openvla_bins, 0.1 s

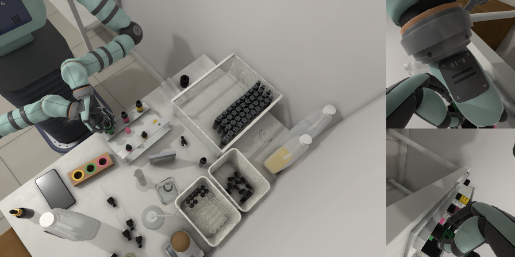R -312 -2 929, 63 77 8, 72 -62 32, 17, tips 12 22 104, 19 52 106, 5 52 105. L -314 -14 889, 68 51 53, 34 -86 39, 29, tips 13 -19 104, 20 -60 105, 6 -60 105. Base. Camera 928, 9 -38 -92

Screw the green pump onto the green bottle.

128 128 128 128 128 128 6 128 128 128 128 128 128 128 128 128 129 128 128 128 128 128 72 128 126 128 128 130 128 128 131 128 128 128 128
